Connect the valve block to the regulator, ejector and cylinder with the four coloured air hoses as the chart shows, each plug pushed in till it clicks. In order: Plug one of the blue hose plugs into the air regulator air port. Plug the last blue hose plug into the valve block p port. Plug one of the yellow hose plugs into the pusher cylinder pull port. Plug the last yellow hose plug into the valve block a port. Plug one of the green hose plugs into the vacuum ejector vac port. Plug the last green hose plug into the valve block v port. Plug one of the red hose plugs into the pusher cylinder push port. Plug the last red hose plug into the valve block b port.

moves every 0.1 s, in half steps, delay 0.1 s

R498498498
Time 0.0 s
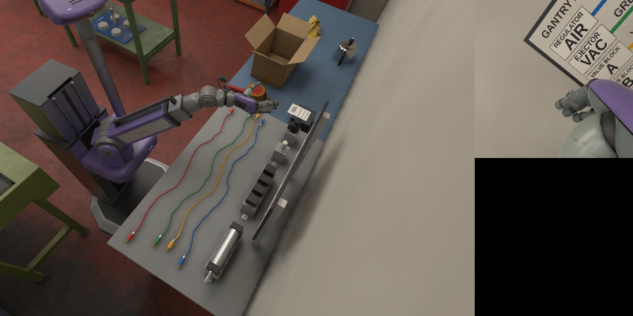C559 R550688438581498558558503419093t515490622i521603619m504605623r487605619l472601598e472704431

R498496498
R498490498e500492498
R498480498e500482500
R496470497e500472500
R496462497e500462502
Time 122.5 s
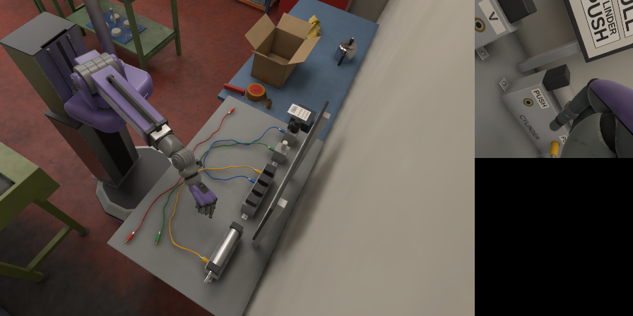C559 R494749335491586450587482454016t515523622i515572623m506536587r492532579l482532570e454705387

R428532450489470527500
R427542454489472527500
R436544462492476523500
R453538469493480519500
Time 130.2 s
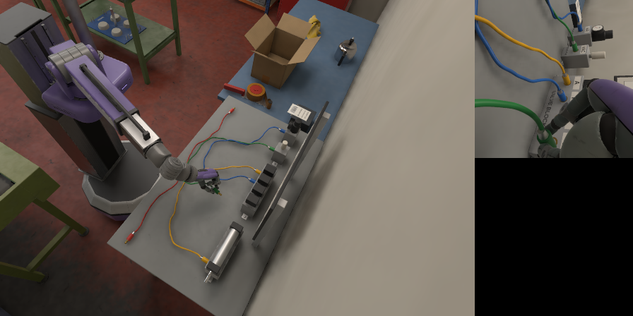C559 R506753364546578457567501574000t516537622i519562623m507533570r492529564l483531556e448708380

R573498501500474498500
R557498488502482498500
R539498485502488498500t507524489
R521498487
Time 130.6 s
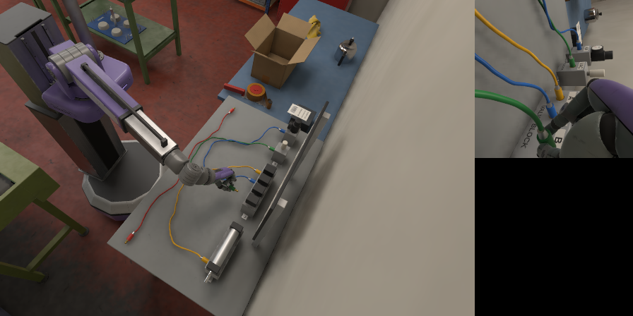C559 R521753366554577467552500586000t517537622i519562623m507533570r492529564l483531556e464709374

R507498493
hold
hold
Rt502523489
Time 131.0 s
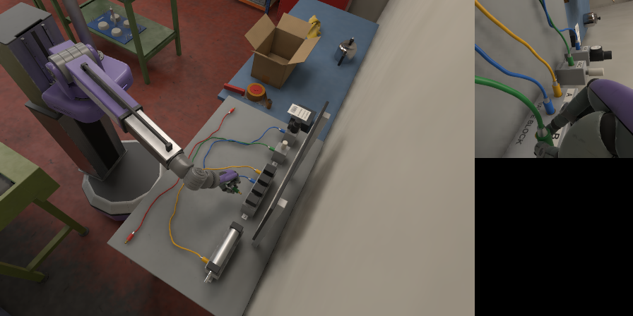C559 R524753364555577469549500587000t520537622i519562623m507533570r492529564l483531556e467709371

hold
R500506498498498500500
R501520492498496498500
R504532487497494495500
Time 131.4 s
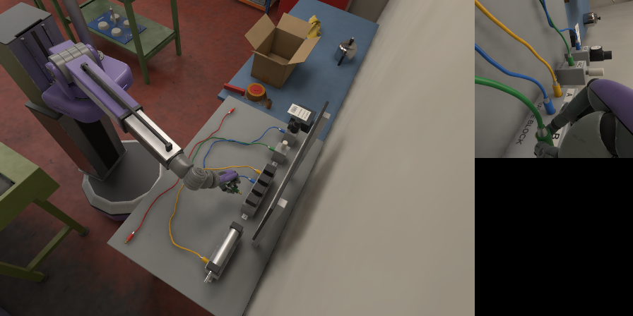C559 R525755364556577469549500587000t520537622i519562623m507533570r492529564l483531556e467711370

R505538485497494495500
R504534487499494496500
R502526488499496496500
R501516492
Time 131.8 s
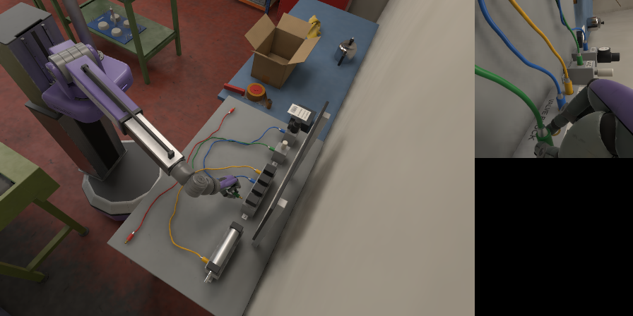C559 R526761361559575470545500589000t520537622i519562623m507533570r492529564l483531556e468717367

R505506493
R509498494
R512496492
R509496494
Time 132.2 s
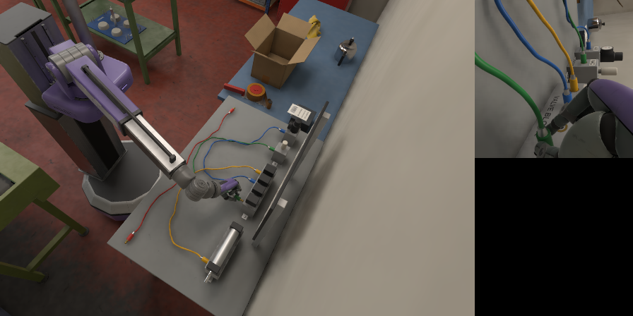C559 R527764360560574470545500589000t520537622i519562623m507533570r492529564l483531556e469719365

R507498495
R505498497t501523489
hold
hold
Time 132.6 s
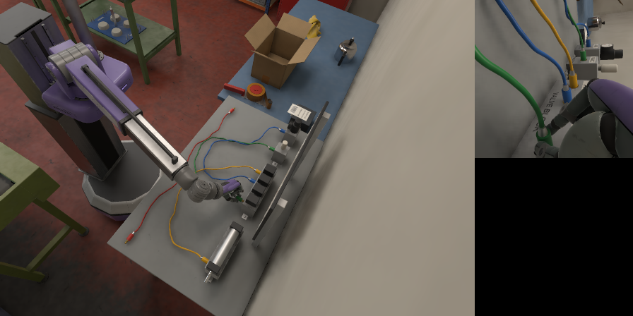C559 R529764359560574470545500589000t520537622i519562623m507533570r492529564l483531556e471719364

hold
R498498498t501527486i502471488
R499498496t501528486i502470488
R503498494500498500500
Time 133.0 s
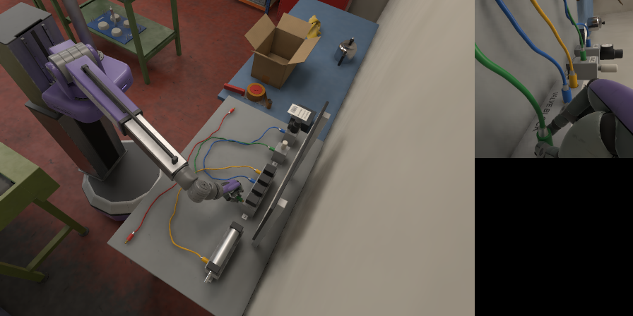C559 R529763359560574470545500590000t519537622i517562622m507533570r492529564l483531556e471719364

R507498493t502528485i505471488
R510500490498496500500
R512500488
R512500488500498498500t500527486
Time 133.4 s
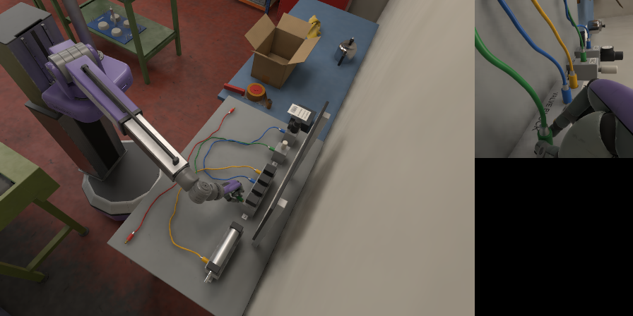C559 R530763358560574472542500591000t520538621i516562622m507533570r492529564l483531556e472719363

hold
Rt497526487
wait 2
R498500498t498513495i503484496
R493500503t501500500i500499500r500500501
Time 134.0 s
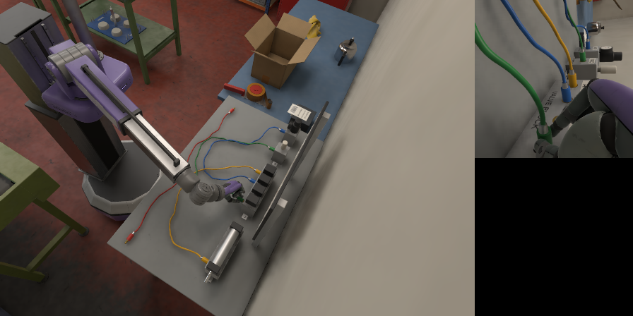C559 R531763358561574473541500591000t522538621i516562622m507533570r492529564l483531556e473719361

R493500503t500499500i500501500r500499500
Rr500500499
R496498499t501501499i500501500r500500499
R496498501t500500499i500501500m500500501r500501500
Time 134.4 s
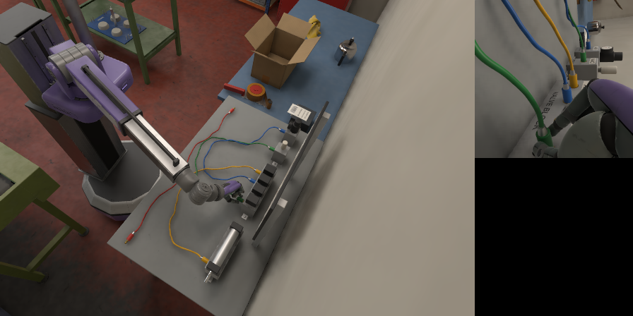C559 R530764358561574472542500591000t522535622i516564622m507533570r492529564l483531556e472719362

R493500505501504504500t500497499i500504500
R490502508503508509500t500496500
R488502510504512509500t500497500i500502500
R488504510504512509500t498496500i500501500m500500505r499500503l500500502
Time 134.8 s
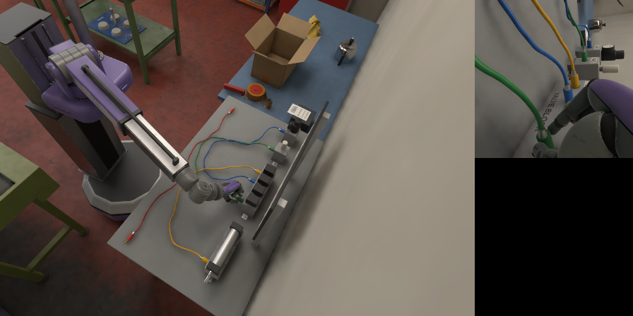C559 R529764359557577471545500589002t522533621i516567623m507533571r493529565l483531556e472719364

R492502509t495496500m500502506l500499506
Rt495496501m500502507r499501510l499500508
Rt496498501m500501505l500501510
Ri499499500m500501504r500502505
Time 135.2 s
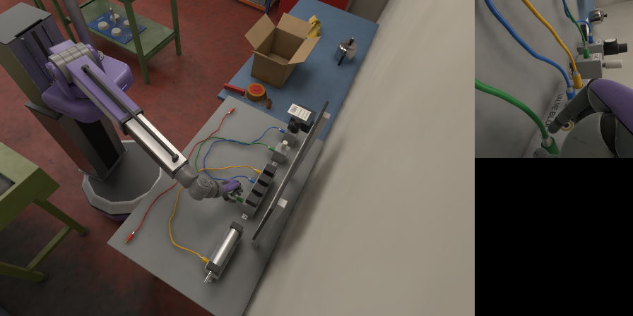C559 R528765360554579470549500587008t517528622i516568623m507534578r492530571l482531562e471719366

Rt498500500m499502508r500501503l500501502
Rt499503500i500502500r500501503l500501504
Rt499505500i500499500
hold
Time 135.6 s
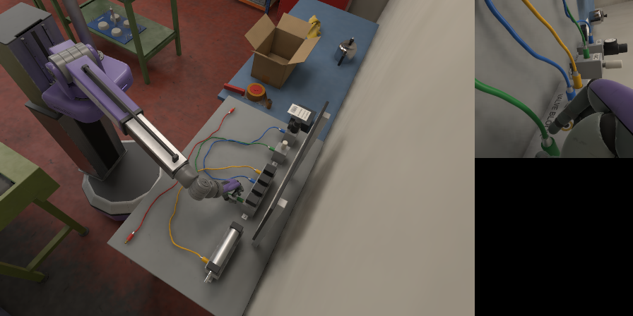C559 R528765360554579470549500587008t515528622i515567623m506536585r492531576l482532567e471719366

Rt500505500i500499500
Rt500504500i500499500l500500501
Rt500502500i500499500
Rt500499500
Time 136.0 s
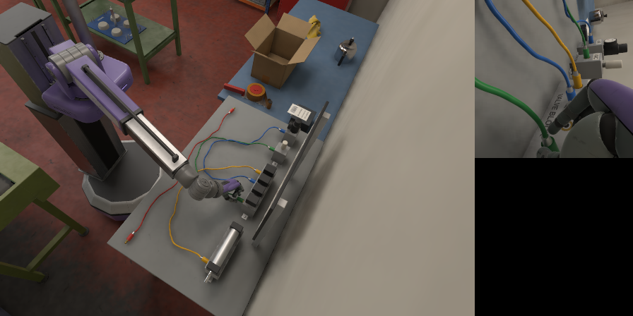C559 R528765360554579470549500587003t515533622i515567623m506536586r492532578l482532570e471719366

Ri500498500
Ri500498500
Ri500498500
Ri501496500
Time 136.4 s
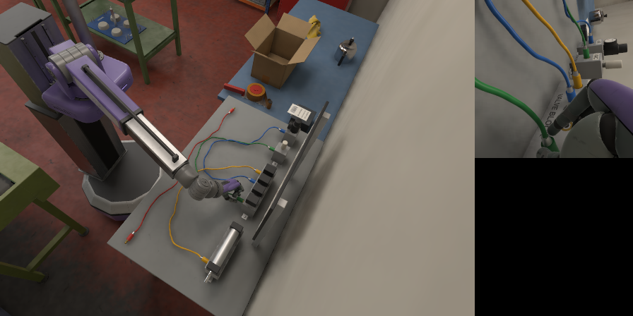C559 R528765360554579470549500587003t515532622i515564623m506536586r492532578l482532570e471719366

Ri501495499
Ri501495499
Rt500501499i499500500
Rt501512496i501492498m500499499r500499498l500500499
Rt502519493i502485496m501498496r500499496l501499496
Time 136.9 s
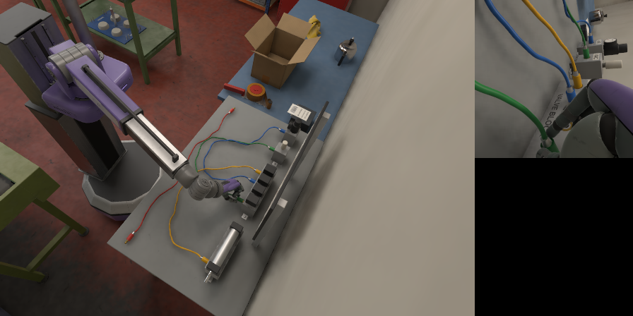C559 R528765360554579470549500587002t515532622i516561622m506536586r492532578l482532570e471719366

R500498498500494500500t501514495i502487496l502499496
R505498493500482500500m501498496r500499496l502500496
R508498487500474500500t501513495i502486496m500498496r500499496l502500496
R513498484500470500500t500516494i503483495m500498496r500499496l501499496
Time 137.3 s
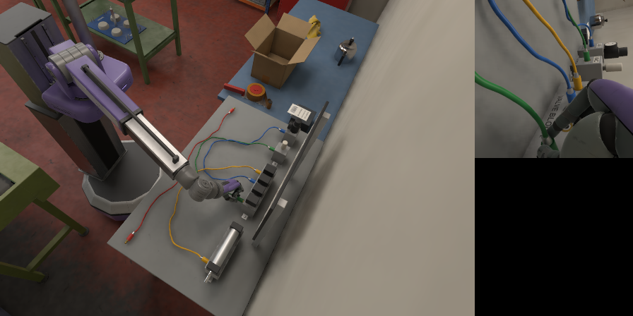C559 R528765359556579474542500591000t517535621i516561622m507534582r492530574l483531565e474719361

R513500482500474500500t499518493i503479493m500499496r500499496l501499496
R514500480500480500500t498520492i504475491m500499496r500499496l500499496
R511502484500484500500t498522490i505472489m500499496r500499496
R511502484500488500500t497522489i506468487m500499496r500499496l500500498
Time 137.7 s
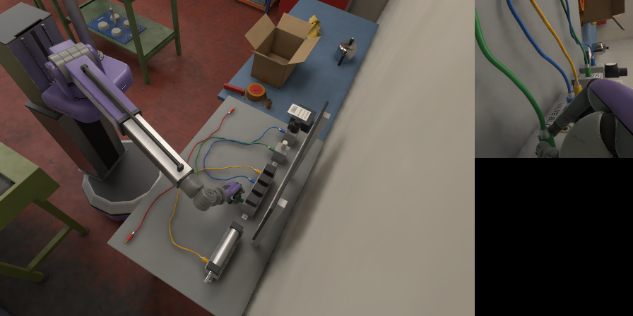C559 R530765358559579484526500597000t520538621i516563622m507532577r492529570l484530560e478719354

R509504485500492500500m500499496r500499496l500501498
Rt499523489i505468488m500500497r500500496
Rm500500497r500500496l500501499
hold
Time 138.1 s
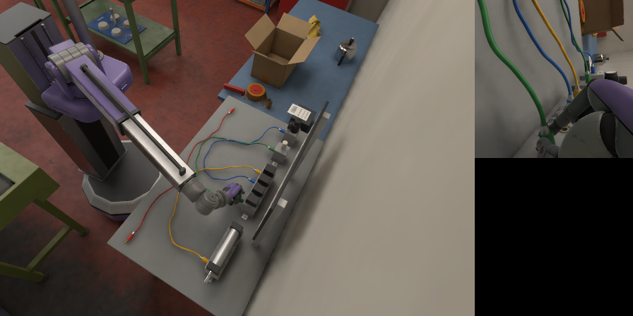C559 R530765357560579488521500598000t521540619i515564623m507531573r492528567l483531557e479719352

hold
R510502490t497520489m500501498r500501498
R512502490498500498500
R514500490
R514500490498500500500
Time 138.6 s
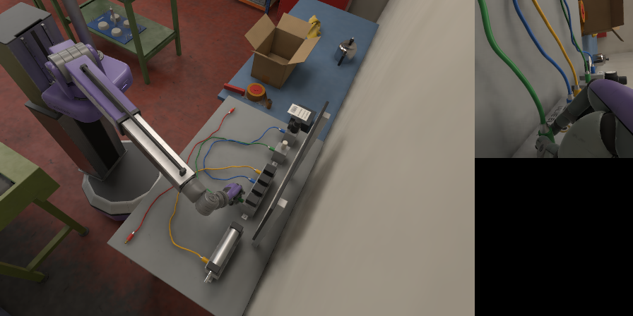C559 R530764357560579488520500598000t523541619i515565623m507532570r492529564l483531557e480719352

hold
hold
hold
R510502490500500498500
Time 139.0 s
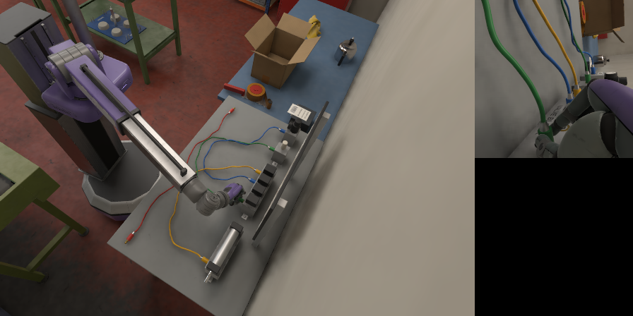C559 R531764356560579488519500598000t524542619i515565623m507533570r492529564l483531557e480718351

R512502488500496498500
hold
R512502488498498500500
R512502490
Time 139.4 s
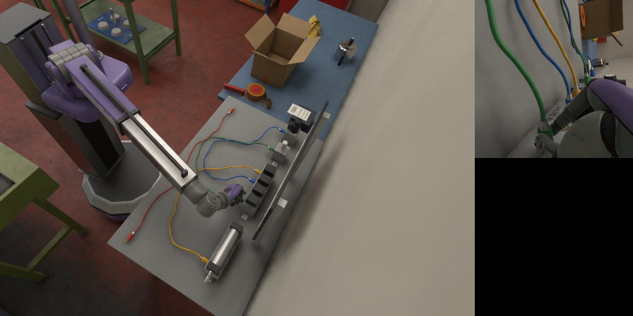C559 R531764356560579490517500599000t525543618i515565623m507533570r492529564l483531557e481718350

hold
hold
R513502494500506498500
R513502496500510498500
R513504498498514500500
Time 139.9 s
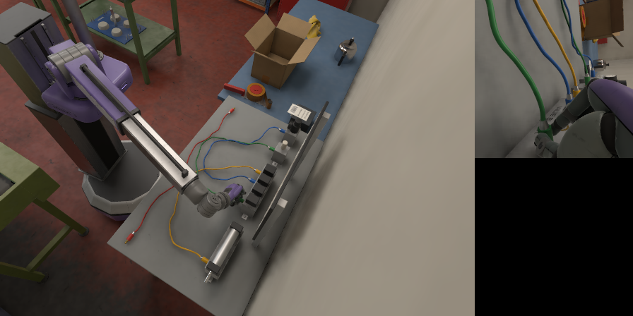C559 R531764356560579490517500599000t525543618i515565623m507533570r492529564l483531557e482718350

R510502502498512500500
hold
hold
Rt495521490i506470489
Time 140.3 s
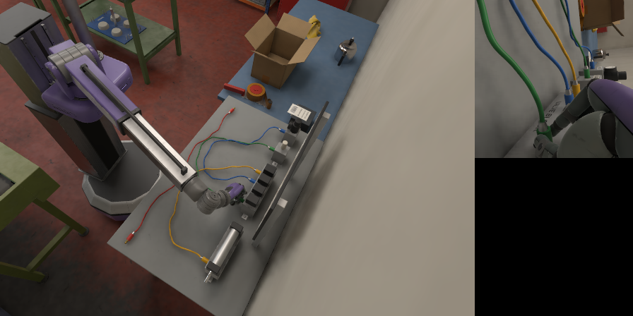C559 R532764357560579485523500597000t525541619i516563622m507533570r492529564l483531557e481718353

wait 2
R500502500500516500500
R495502505500528500500
R491502506500530498500
R491500506500522498500
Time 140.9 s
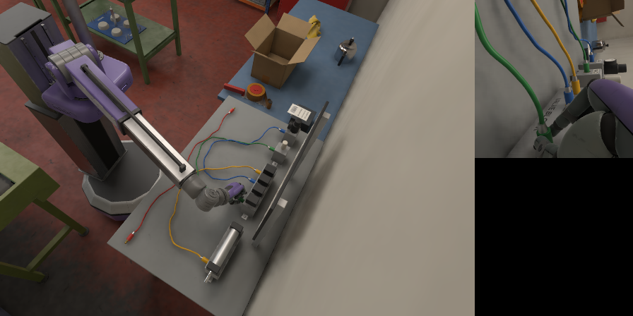C559 R532764357557579479535500594000t523539620i516562622m507533570r492529564l483531557e477718358

R491500504500512500500t499525486i505472489
hold
hold
hold
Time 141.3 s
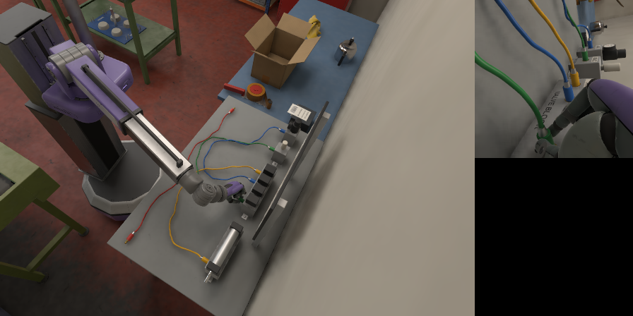C559 R531764357556579474542500591000t521539620i516563622m507533570r492529564l483531557e476718360

R493498503500500500500t501526486i505472490
Rt500514494i502485496
R496500501t500499500i500499500r500500499
R498500502i500501500r500500501
Rt500499500r499500500
Rr500500499
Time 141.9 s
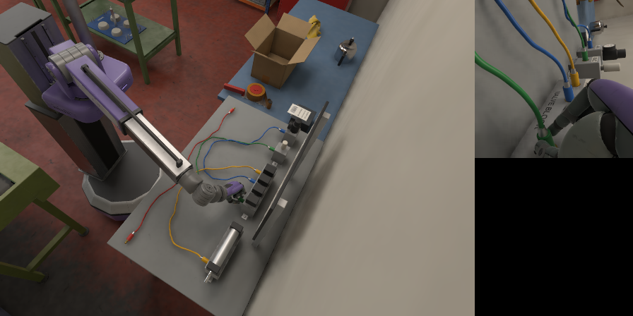C559 R531764357556579474542500591000t521536621i515565623m507533570r492529565l483531557e475718360

Rt500500499i500501500r500500499
R496496499t500495500i500505500m500500501r501500500
R496490501t497486501i500511500m500502505r500500503l499501504
R482468509t496486501i500510500m500501510r499499506l499500506
R460438521500502500500t496491501i500505500m499502512r499501509l500500510
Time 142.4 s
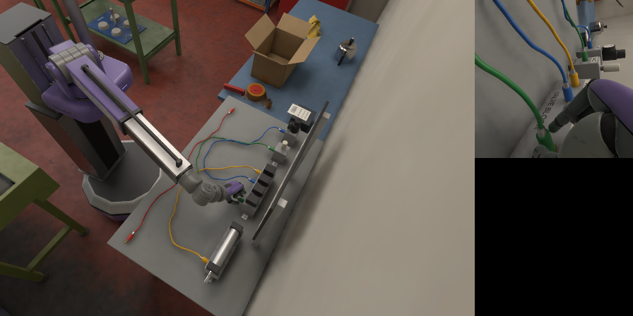C559 R530762358556579474542500591013t519526621i515574623m507534575r492529568l482532560e474716361

R433426523500508500500t497497501i500500499m500501507l500500506
R414434515500520502500i500498500m500502505r500502505l500501504
R407456500499530504500i500498500m500501503r500501503l500500504
R413476488499536504500t499500500m500501503r499501503l500500504
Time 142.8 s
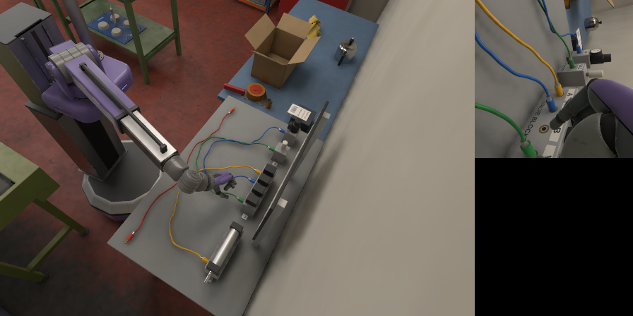C559 R514749360551579467552501585017t516523622i515573623m507535583r492530575l482532567e458705369

R421490478497540504500m499501503l500501504
R425498474497540504500l500501502
R427500475499538506500
R428500473499540506500m500500501
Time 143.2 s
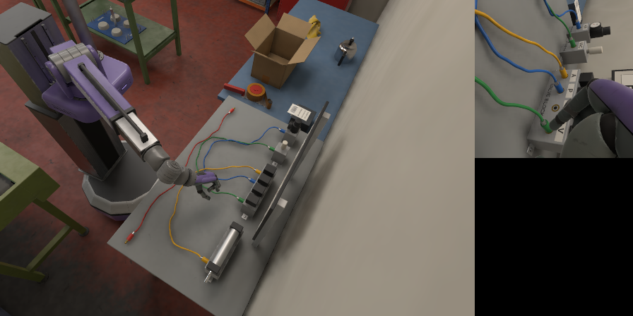C559 R500749356540580456571503570017t515523622i516573623m506536586r491531578l482532570e447703374

R430500473497540506500
R430502473497540504500
R430502473497540504500
R428500473497540506500
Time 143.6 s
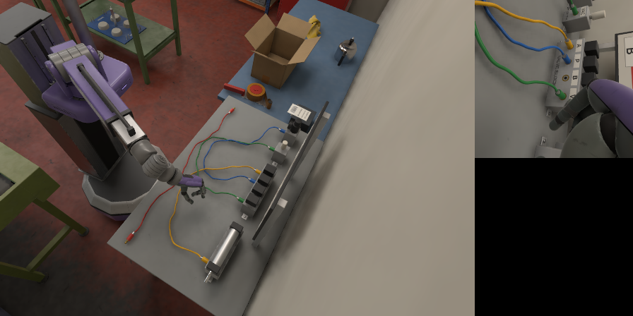C559 R485749350524581446588506547017t515523622i516573623m506536587r491531578l482532570e435702379

R430500473497540506500
R428500471499540506500
R430502471499540506500
R430502471497540506500
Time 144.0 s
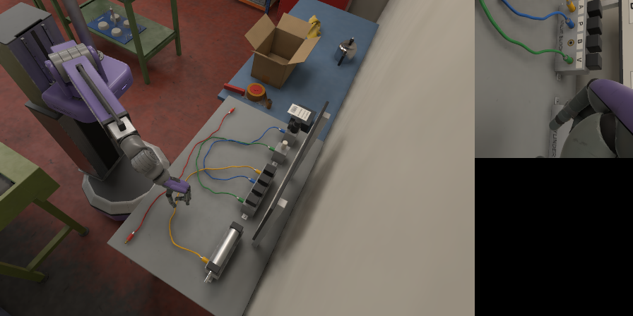C559 R470749344505581441597509521017t515523622i516573623m506536587r491531578l482532570e426702384

R430502471497540506500
R428502471497540506500
R430504471497540506500
R430510471499540506500
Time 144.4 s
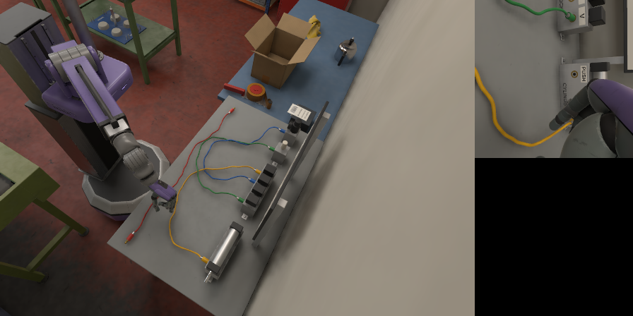C559 R454750338486580441599512493017t515523622i516573623m506536587r491531578l482532570e420702386

R430516469499540506500
R430524469499540506500
R430534469497540506500
R430544469497540506500
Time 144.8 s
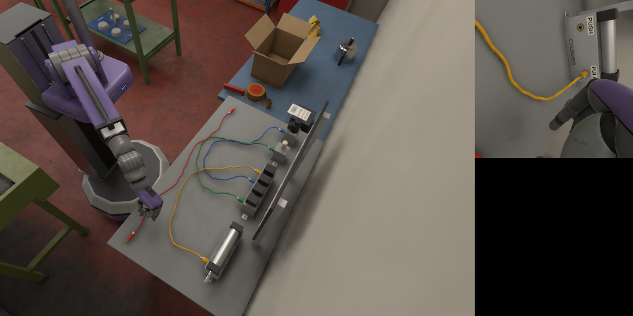C559 R440754332468579448593515466017t515523622i516573623m506536587r491531578l482532570e415704385

R438544473499534506500
R451536477499526506500
R470524486499518504500
R485512493
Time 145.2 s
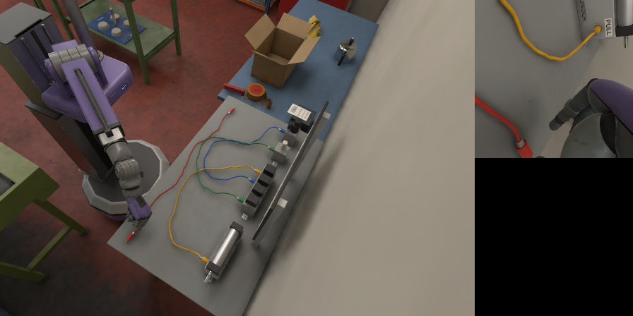C559 R428762327455577455583517447017t515523622i516573623m506536587r491531578l482532570e412711383

hold
hold
hold
R494508491497496495500t500503500i500497500
R487520481494492489500t500505499i500496500
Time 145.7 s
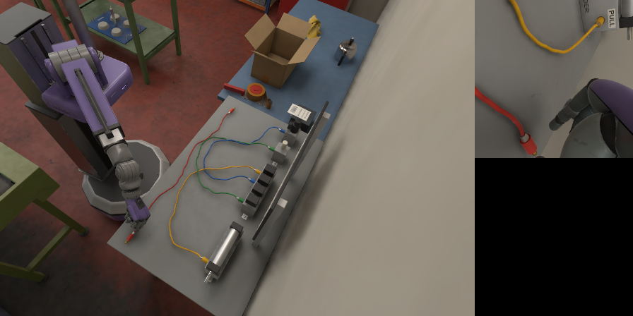C559 R427763327454577456582518445017t515523622i516573623m506536587r491531578l482532570e412712382

R484530475493490484500t501514496i501487498m500499497r500499497l501500498
R483536473491490484500t500501500i500499500m500501500r501500500l500500501
R484538477492494488500i499502500m500500501
R489534484495496493500r500501501
